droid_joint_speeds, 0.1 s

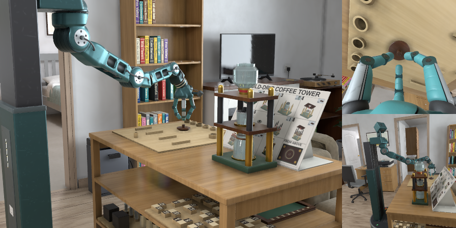R joints -16 55 45 -15 -64 -156, 694 145 895, 0 0 -100, -99 11 0, 29, tips 0 -23 153, 20 11 153, -20 11 153. Torso joints 643. Base. Camera -512 -1496 1273, 56 81 -18, 82 -57 -1

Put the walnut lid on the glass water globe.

[0.00, -0.03, -0.12, -0.02, 0.14, 0.04, 0.80, 0.000, 0.000, 0.000, 0.000, 0.000, 0.000, 0.000, 0.000, 0.000, -0.001, 0.000, 0.000, 0.00]
